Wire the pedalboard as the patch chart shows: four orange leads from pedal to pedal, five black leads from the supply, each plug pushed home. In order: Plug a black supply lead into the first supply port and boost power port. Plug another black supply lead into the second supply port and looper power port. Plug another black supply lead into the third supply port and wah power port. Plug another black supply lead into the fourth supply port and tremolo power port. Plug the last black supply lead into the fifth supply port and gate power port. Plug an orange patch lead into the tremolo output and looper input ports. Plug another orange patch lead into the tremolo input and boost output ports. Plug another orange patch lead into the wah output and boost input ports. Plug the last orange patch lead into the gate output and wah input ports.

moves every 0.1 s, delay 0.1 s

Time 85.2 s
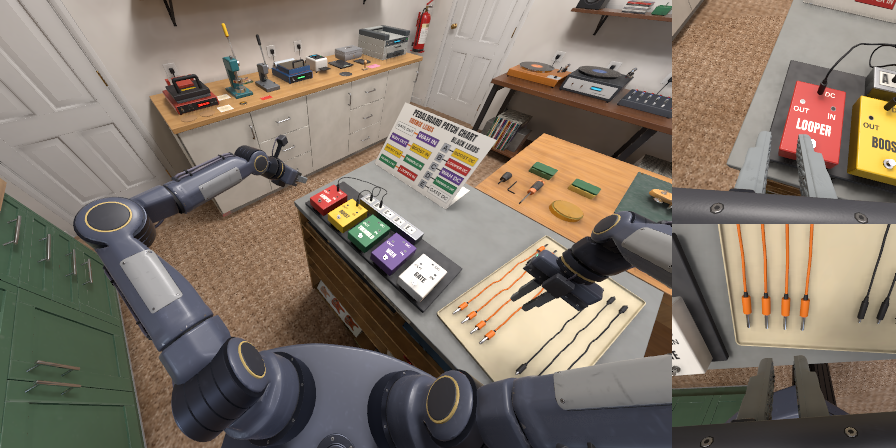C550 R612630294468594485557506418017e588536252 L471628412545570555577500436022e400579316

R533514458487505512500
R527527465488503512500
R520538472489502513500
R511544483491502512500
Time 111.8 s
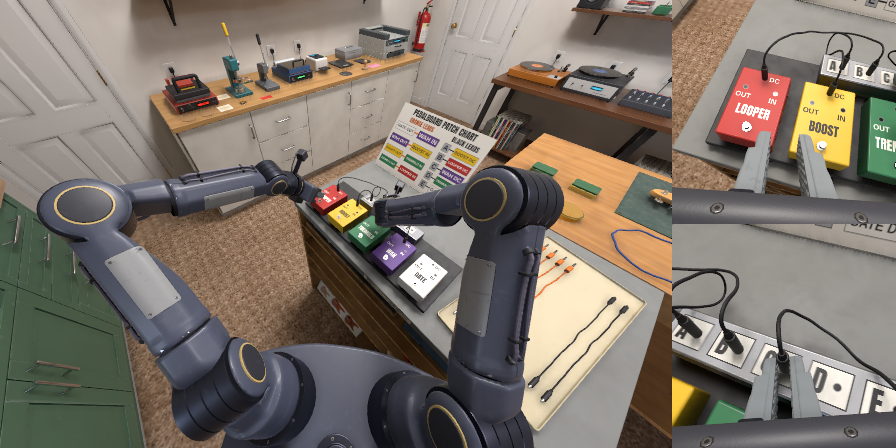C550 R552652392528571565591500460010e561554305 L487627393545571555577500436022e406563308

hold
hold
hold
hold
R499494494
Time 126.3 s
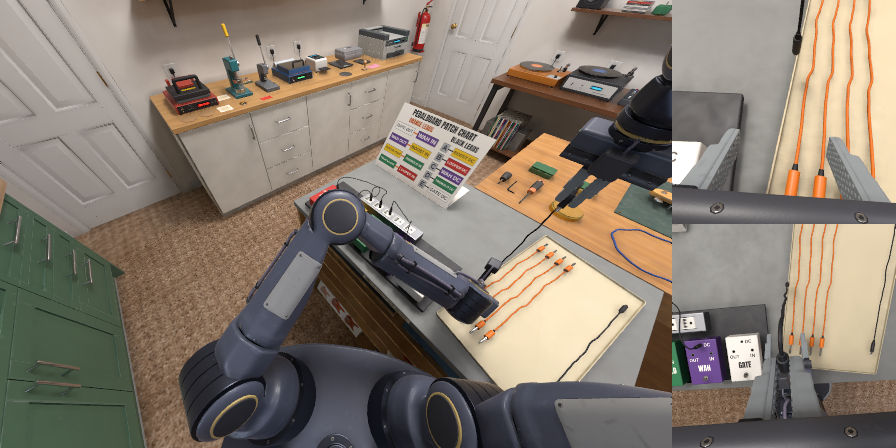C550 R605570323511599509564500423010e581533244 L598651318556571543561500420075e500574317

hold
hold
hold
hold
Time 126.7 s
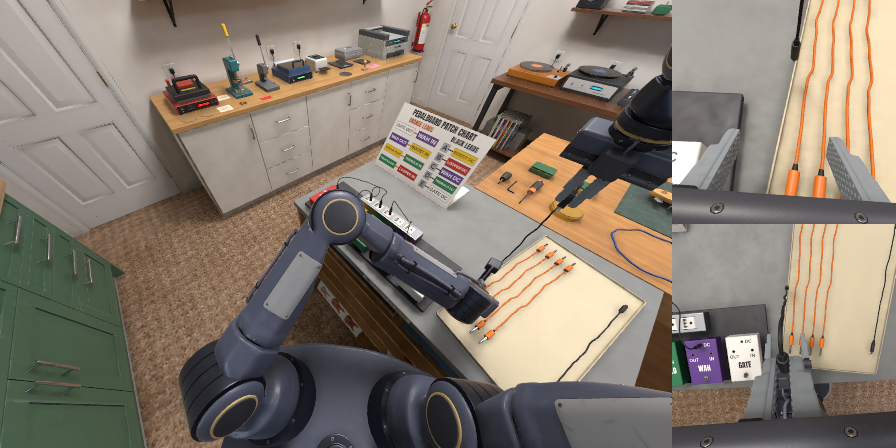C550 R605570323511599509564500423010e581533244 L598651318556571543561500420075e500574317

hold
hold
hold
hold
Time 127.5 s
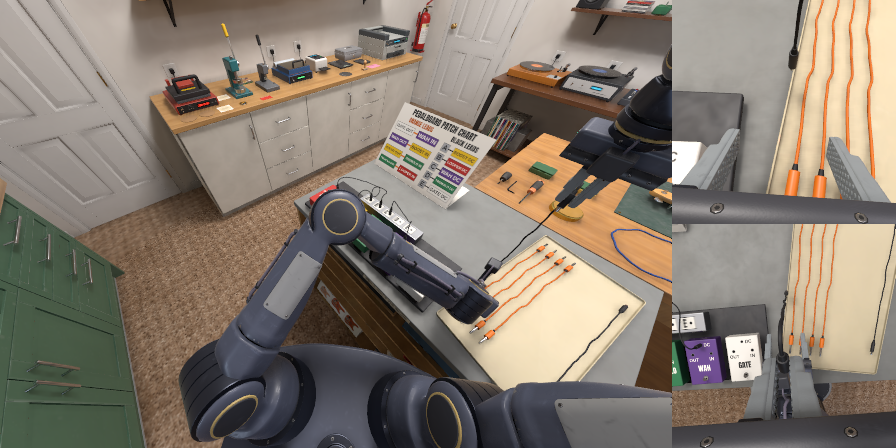C550 R605570323511599509564500423010e581533244 L598651318556571543561500420075e500574317

hold
hold
hold
hold
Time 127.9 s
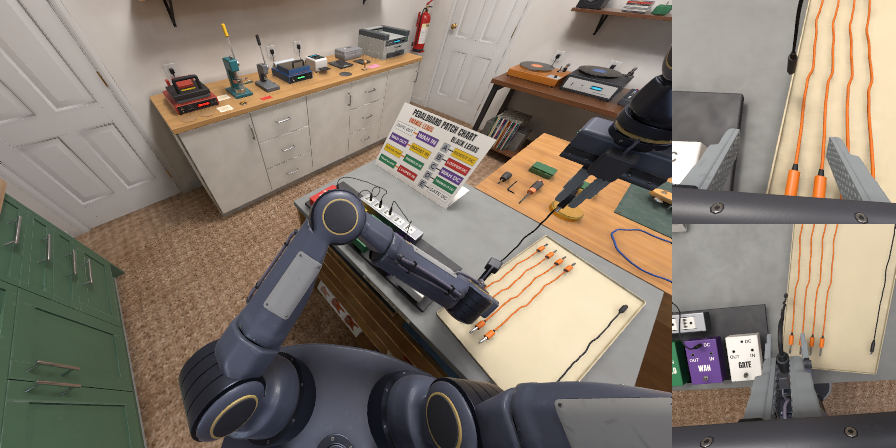C550 R605570323511599509564500423010e581533244 L598651318556571543561500420075e500574317

hold
hold
hold
hold
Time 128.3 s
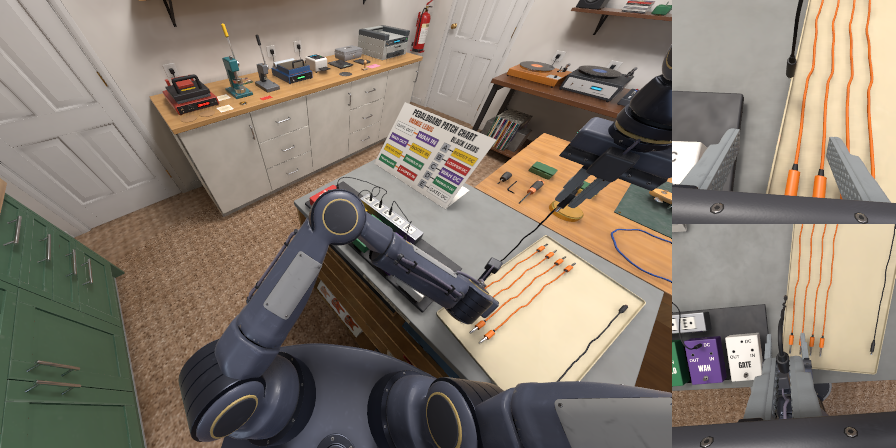C550 R605570323511599509564500423010e581533244 L598651318556571543561500420075e500574317

hold
hold
hold
hold
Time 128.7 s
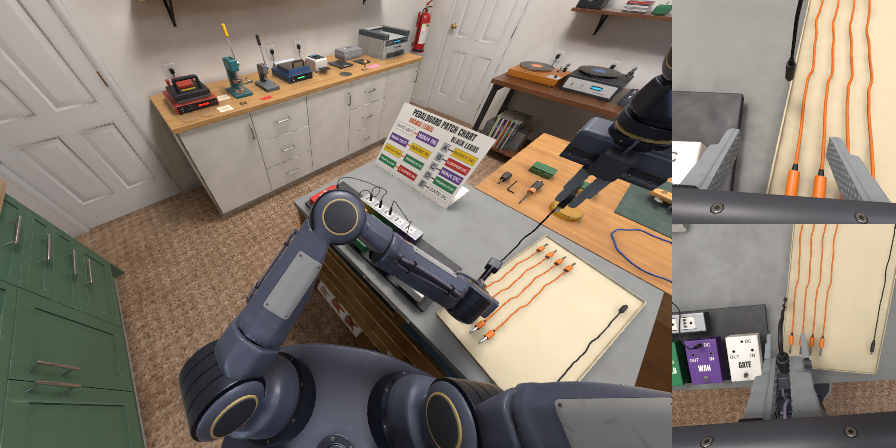C550 R605570323511599509564500423010e581533244 L598651318556571543561500420075e500574317

hold
hold
hold
hold
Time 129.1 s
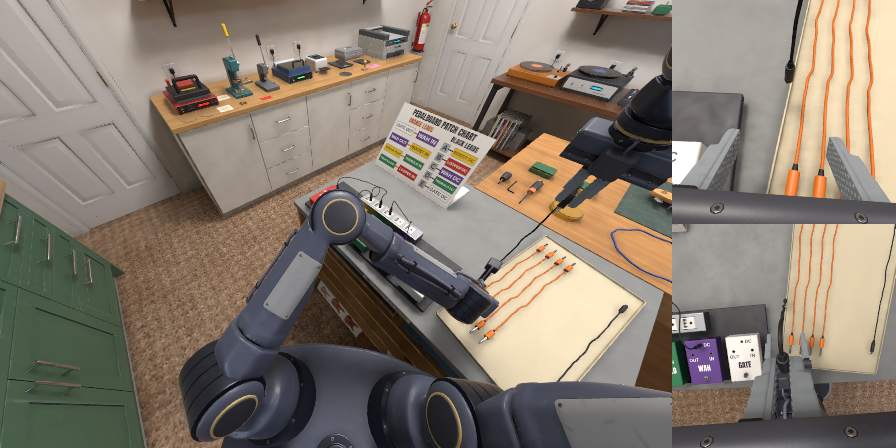C550 R605570323511599509564500423010e581533244 L598651318556571543561500420075e500574317

hold
hold
hold
hold
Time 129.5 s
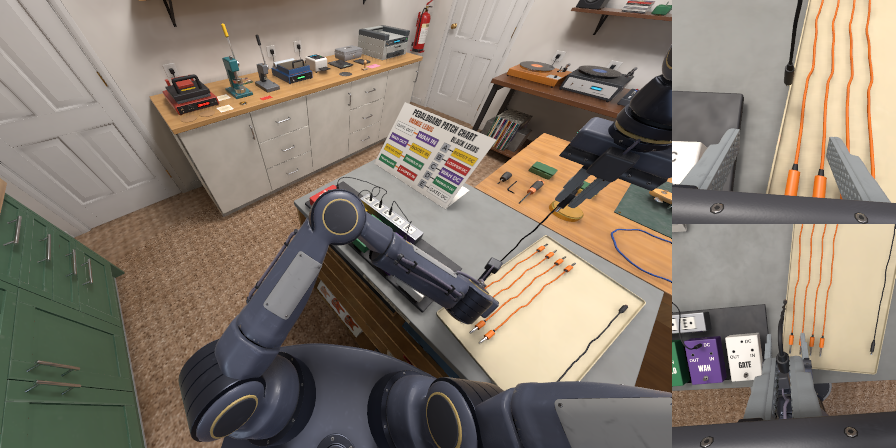C550 R605570323511599509564500423010e581533244 L598651318556571543561500420075e500574317

hold
hold
hold
hold
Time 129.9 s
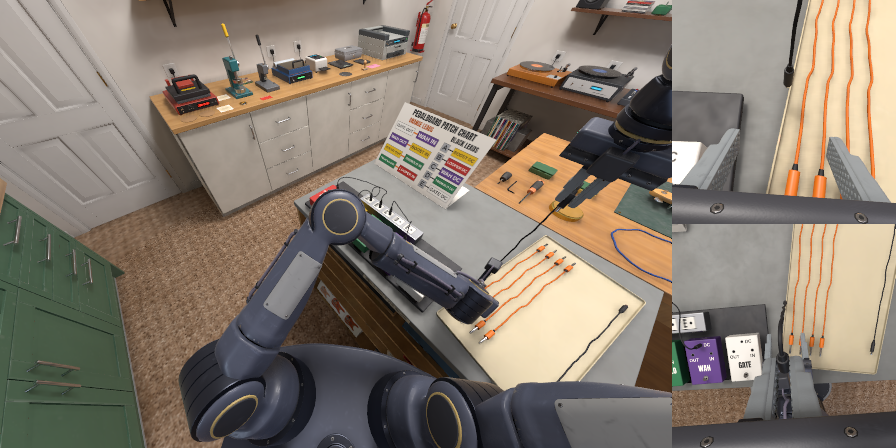C550 R605570323511599509564500423010e581533244 L598651318556571543561500420075e500574317

hold
hold
hold
L504501503501500499465
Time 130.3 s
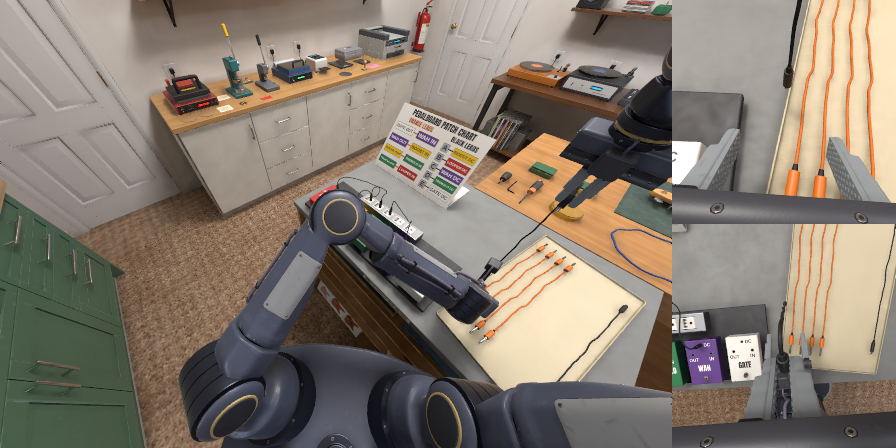C550 R605570323511599509564500423010e581533244 L598651318556571543561500420075e500574317

L509504507
L516507512501500498500
L522508517502500498500
L525507519502500498500
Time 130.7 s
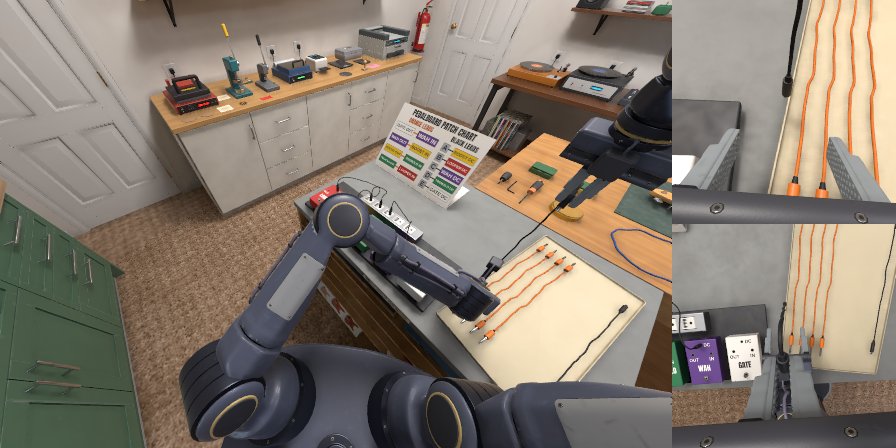C550 R605570323511599509564500423010e581533244 L604653322557569544561500421073e504579317

L524504518501500498500
L519501515
L512499510
L506498504
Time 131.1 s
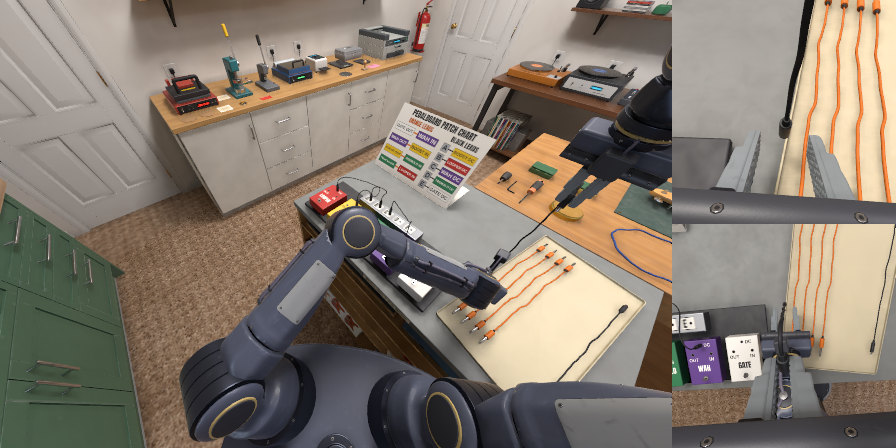C550 R605570323511599509564500423010e581533244 L613655329558568545561500421040e508584316

hold
hold
L499499499500500500460
L499499500
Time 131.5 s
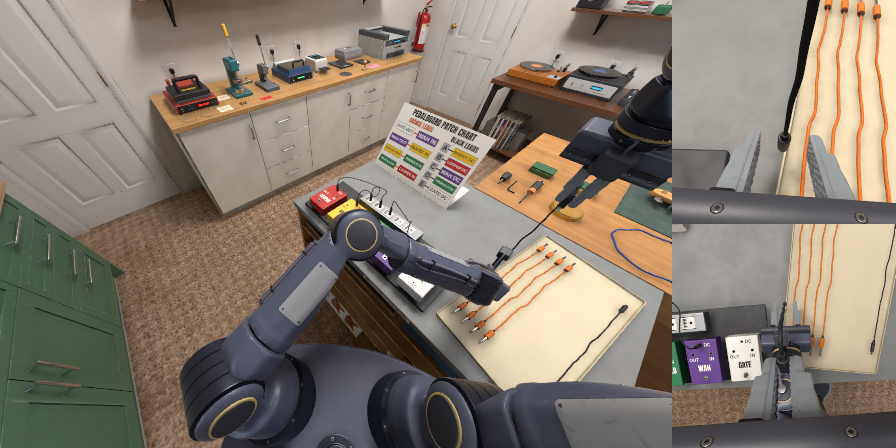C550 R605570323511599509564500423010e581533244 L614655330558568545561500421040e508585316

hold
hold
hold
hold
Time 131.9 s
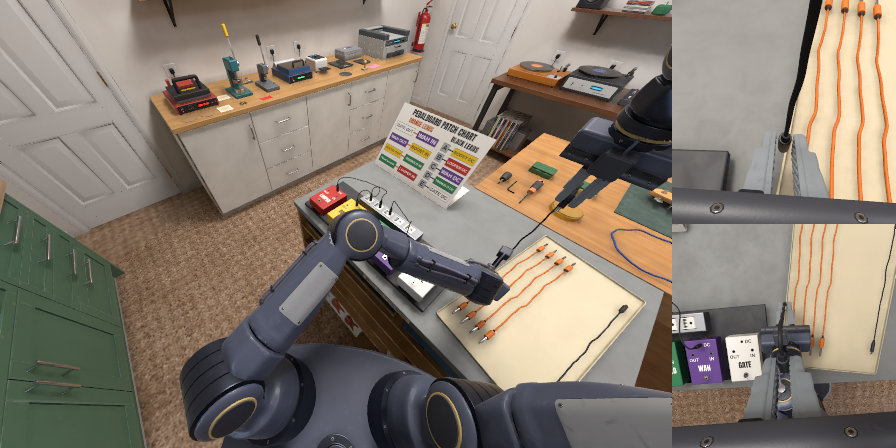C550 R605570323511599509564500423010e581533244 L614655330558568544561500421010e508585316

hold
hold
R496500502501499499500 L494494496
R494501505502499498500 L487488493e490491505
R492502507502499497500 L478479489
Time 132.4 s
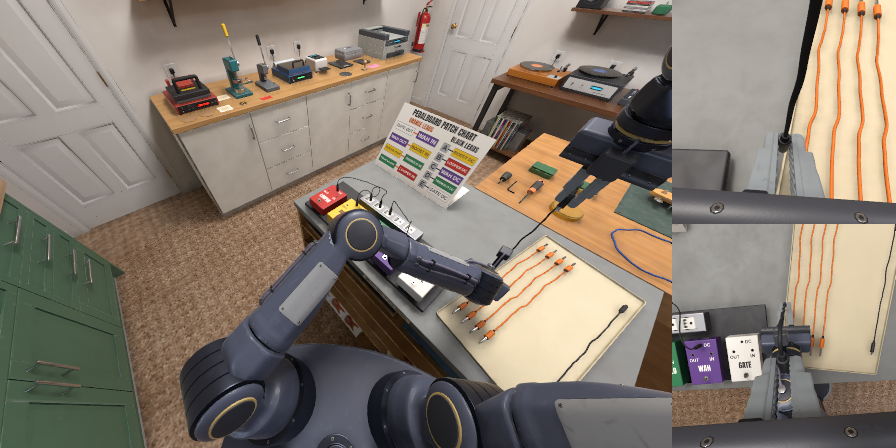C550 R604570323511599510565500424010e581533244 L613654329558568545561500420009e506583316

R492503508503499497500 L470473486
R489505511504499497500 L464469487
R487507514505498496500 L459469491
R485508516505498495500 L456475504
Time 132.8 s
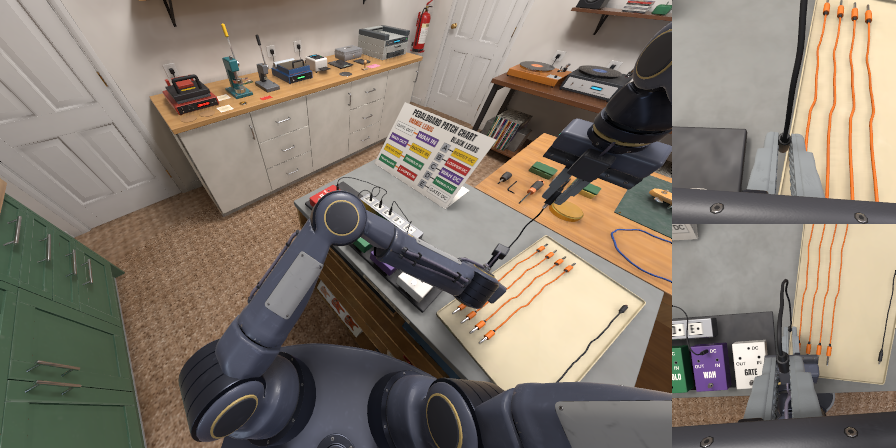C550 R601572328516598514566500425010e581533244 L601643324559567545561500420009e495570318

R485509518506497495500 L454481516499500501500
R484509518506497495500 L456488525e455487513
R484510518506498494500 L457492530499500501500e455491512
R484511519506498494500 L457494533e455492510
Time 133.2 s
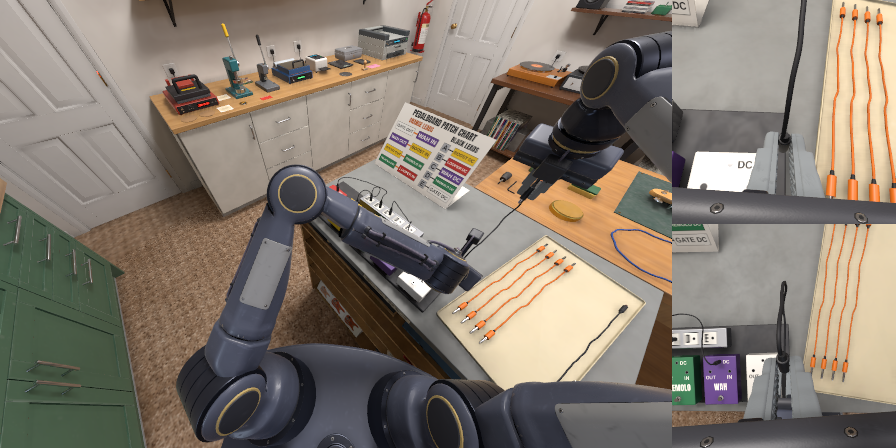C550 R595576336522595522569501427010e581533246 L583636332558568544560500420009e476563323

R484511519506497494500 L457493533499500501500e456492506
R484511518506497494500 L458493532499500502500e458494504
R484512518506498495500 L458493533
R484512518506498495500 L458494533
